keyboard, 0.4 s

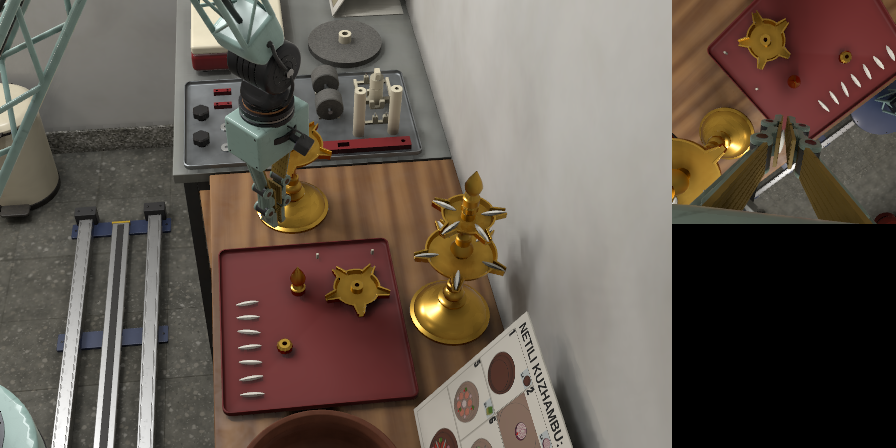R -95 1119 1059, 0 100 0, -66 0 -75, 6. Camera 1283, 1 74 68, 100 -2 0

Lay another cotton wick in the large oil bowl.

> d10 r41 w24 k4 e15 l3
